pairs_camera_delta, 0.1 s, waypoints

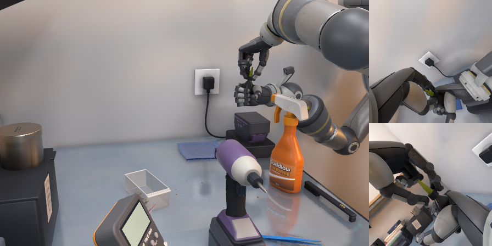R 147 -75 937, -44 24 -86, -89 -22 40, 15, tips 13 4 104, 17 32 58, 5 30 57, -7 27 54, -18 27 52. L 182 -127 970, -14 95 30, 57 32 -76, 14, tips 10 -28 102, 16 -56 107, 4 -52 104, -8 -34 53, -18 -33 48. Camera 413, 0 -95 -30

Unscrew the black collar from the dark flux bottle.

R: position x=-1 y=+1 z=+0 rotation rx=+0.0 ry=+0.0 rz=-0.1 grip=+2 thumb thumb_x=+0 thumb_y=+0 thumb_z=+0 index index_x=+0 index_y=+2 index_z=-4 middle middle_x=+0 middle_y=+3 middle_z=-4 ring ring_x=+0 ring_y=+3 ring_z=-4 little little_x=+1 little_y=+1 little_z=-1 | L: position x=-1 y=+1 z=+1 rotation rx=-4.4 ry=+31.4 rz=+10.1 grip=-1 thumb thumb_x=+0 thumb_y=+0 thumb_z=+0 index index_x=+0 index_y=+0 index_z=+0 middle middle_x=+0 middle_y=+0 middle_z=+0 ring ring_x=+0 ring_y=+0 ring_z=+0 little little_x=+0 little_y=+0 little_z=+0
